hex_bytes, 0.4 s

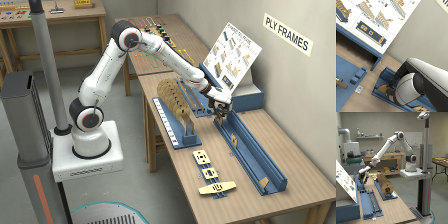R 270 976 1411, 10 100 1, 98 -10 18, 3, tips 21 49 176, 22 84 178, 9 62 105, -14 57 94, -30 56 85. Base. Camera 1051, 0 56 83, 100 0 0

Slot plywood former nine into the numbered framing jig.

7F0802802800800800FFF7FF8378008077BD800800800800800800800800800800800800800
